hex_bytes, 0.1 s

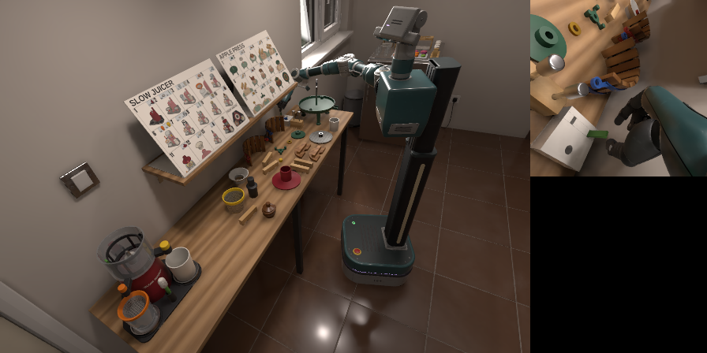R 21 787 1639, -33 92 22, -54 1 -84, 12, tips 15 28 124, 15 66 125, 6 44 74, -10 40 66, -21 39 59. Base. Camera 1661, -7 63 77, 99 12 0

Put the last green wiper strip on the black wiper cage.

80B8098587F181E7FADF0800800800800800800800800800800800800800800800800800800
